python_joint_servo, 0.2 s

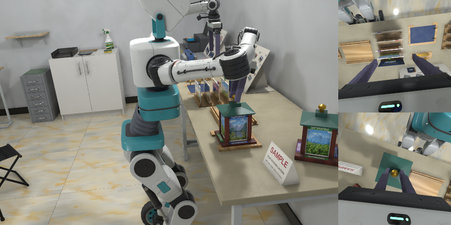R joints 105 47 -88 110 -64 106 -121, 353 -207 199, -25 -3 -97, -13 99 0, 38. L joints -29 124 46 96 121 -98 29, 420 360 292, 0 0 -100, 0 100 0, 128. Torso joints 327. Base. Camera -44 -1366 634, 9 92 -37, 99 -13 -7
right.servo_j([1.824, 0.827, -1.540, 1.917, -1.117, 1.849, -2.116])
right.gripper.move(0.038)
left.servo_j([-0.511, 2.168, 0.804, 1.669, 2.106, -1.702, 0.511])
left.gripper.move(0.128)
torso.move(0.327)
base.move(0.000, 0.000, 0.000)

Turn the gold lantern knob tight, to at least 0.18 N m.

right.servo_j([1.826, 0.866, -1.497, 2.035, -1.201, 1.816, -2.318])
left.servo_j([-0.511, 2.169, 0.804, 1.668, 2.106, -1.702, 0.511])
